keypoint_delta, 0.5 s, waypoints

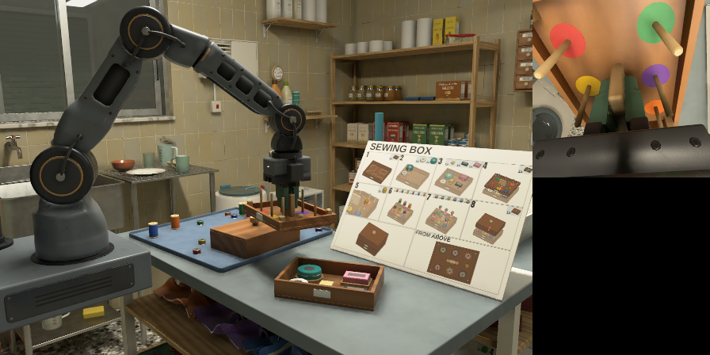R 43 234 1025, 0 100 0, 90 0 43, 12. Base. Camera 381, 0 17 99, 100 2 0

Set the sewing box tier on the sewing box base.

R568524370519501496482501503 B500500500
